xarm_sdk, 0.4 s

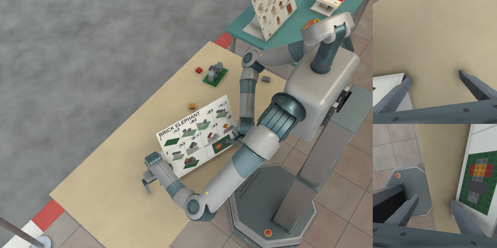R 252 97 19, 0 0 -100, 95 -31 1, 86. L 471 512 23, 1 0 -100, 31 95 0, 128. Base. Camera -126 924 1658, 37 -40 -84, -78 -63 -4
right.set_servo_cartesian([252.4, 97.5, 19.4, 179.6, 0.2, 71.8])
right.set_gripper_position(568)
left.set_servo_cartesian([470.7, 511.7, 23.0, -180.0, 0.4, 161.7])
left.set_gripper_position(848)
base.move(0.0, 0.0, 0.0)

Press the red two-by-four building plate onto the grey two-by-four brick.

right.set_servo_cartesian([265.5, 73.2, 19.7, 179.6, -0.2, 74.3])
left.set_servo_cartesian([460.0, 494.7, 22.4, -179.9, -0.1, 164.3])
left.set_gripper_position(850)
base.move(0.0, 0.1, 0.0)
